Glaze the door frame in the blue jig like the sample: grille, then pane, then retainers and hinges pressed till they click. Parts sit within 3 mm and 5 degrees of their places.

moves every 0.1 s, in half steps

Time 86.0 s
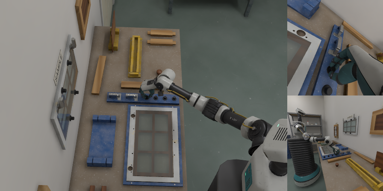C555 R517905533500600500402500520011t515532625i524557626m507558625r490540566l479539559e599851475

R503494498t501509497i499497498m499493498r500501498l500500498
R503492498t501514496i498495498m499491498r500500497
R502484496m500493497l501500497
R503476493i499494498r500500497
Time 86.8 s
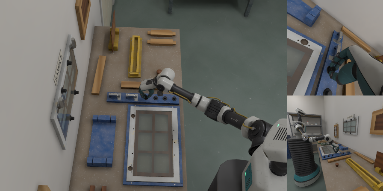C555 R515896526500600500402500520008t516534624i524557625m507556625r490540560l479540554e602853475

R467466400r500501497l500501498
R465478390t501514495i498494498l500501498
R464492385t501516494i498493497m500492496r500501498l500501498
R463496384t501518494i498492497m499491496r500501498l500501498
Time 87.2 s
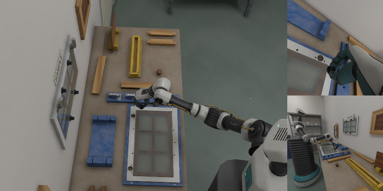C555 R508893506500600500402500520007t516534624i523557625m507556626r490541558l479541552e602860468

R463498388
R465502394t500512496i499494498m499493497r499501499l500501499
R471508405t500513496i499493498r499501499
R476514419t500511496i499494498
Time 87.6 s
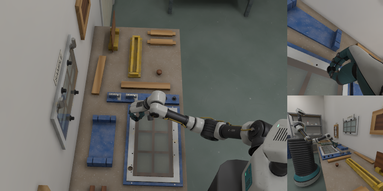C555 R501895487500600500402500520007t515534624i524557625m506556626r490542556l478542551e597867455

R481514437r500501499
R487512458
R494506477
hold
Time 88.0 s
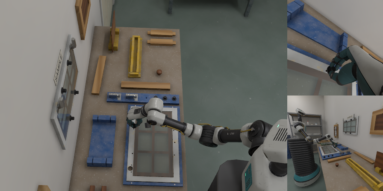C555 R499897480500600500402500520007t515534624i524557625m506556626r490543556l478542551e594870448

R502498496
hold
hold
R499504498
R494514499
